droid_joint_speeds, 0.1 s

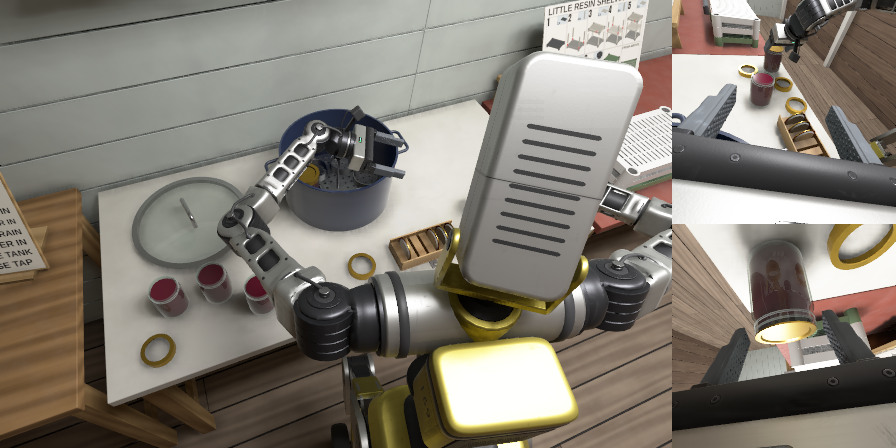R joints 65 69 -80 110 -141 97 -66, 435 -446 103, 21 -61 -76, 95 33 0, 78. L joints 67 32 -64 76 -42 65 -75, 494 5 247, -17 -95 -25, -98 18 0, 96. Torso joints 354. Base. Camera -178 240 931, 58 -7 -81, -10 -99 2

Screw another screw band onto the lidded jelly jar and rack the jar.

[0.41, 0.02, -0.04, -0.11, 0.47, 0.01, 0.04, 0.29, -0.01, 0.00, 0.00, 0.00, 0.00, 0.00, -0.01, 0.13, 0.004, 0.000, 0.000, 0.00]
